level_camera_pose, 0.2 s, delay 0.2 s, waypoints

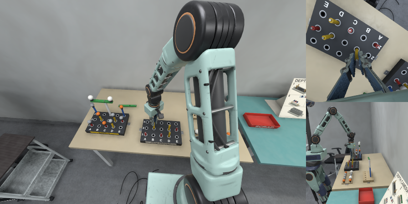R 6 646 412, 0 100 -1, -76 -1 -65, 10. Base. Camera 758, 0 74 67, 100 0 0
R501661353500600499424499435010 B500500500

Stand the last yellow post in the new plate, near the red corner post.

R501664353499600500423499436001 B500500499
